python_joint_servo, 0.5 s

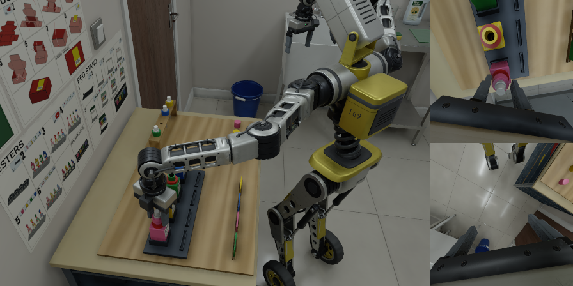R joints 132 32 -109 103 -55 87 -115, 389 -109 295, 0 0 -100, 0 100 0, 110. L joints 80 118 -91 53 99 -85 48, 30 766 126, -1 1 -100, -92 -39 1, 41. Torso joints 441. Base. Camera -541 986 899, 62 -45 -64, -57 -82 2
right.servo_j([2.300, 0.555, -1.903, 1.802, -0.962, 1.526, -2.013])
right.gripper.move(0.110)
left.servo_j([1.390, 2.054, -1.582, 0.917, 1.733, -1.485, 0.832])
left.gripper.move(0.041)
torso.move(0.441)
base.move(0.000, 0.000, 0.000)

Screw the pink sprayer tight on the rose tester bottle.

left.servo_j([1.342, 2.052, -1.584, 0.915, 1.783, -1.468, 1.996])
